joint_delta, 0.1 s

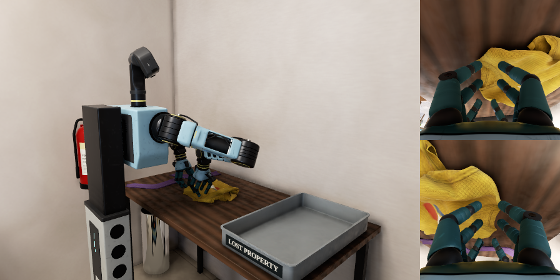R joints 67 41 -96 124 60 -68 -94, 342 -39 52, 7 26 -96, -100 0 -7, 26, tips 19 -21 131, 19 21 131, -19 21 131, -19 -21 131. L joints 66 51 -94 126 -117 66 79, 351 87 51, 7 -25 -96, 100 1 7, 25, tips 18 21 131, 19 -21 131, -19 -21 131, -19 21 131. Torso joints 738. Base. Camera -483 -1104 562, 63 75 -18, 77 -64 0

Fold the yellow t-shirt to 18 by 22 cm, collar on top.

R491494493492486507503499t500500500i500499500m500500500r500500500 L494493494486493491494499t500500500i500501500m500501500r500500500 B500500500
